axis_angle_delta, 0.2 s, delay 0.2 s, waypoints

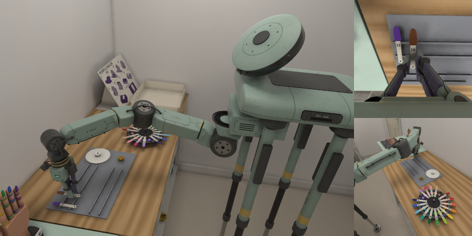R 813 228 53, -14 0 -99, -2 -100 0, 11. Base. Camera 358 928 853, 7 -86 -50, -99 -12 7

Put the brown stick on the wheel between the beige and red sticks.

position: -1.9 -9.3 4.0; rotation: 0.01 -0.67 -0.74 0.6; gripper: 1.0
base: 0.0 0.0 0.0
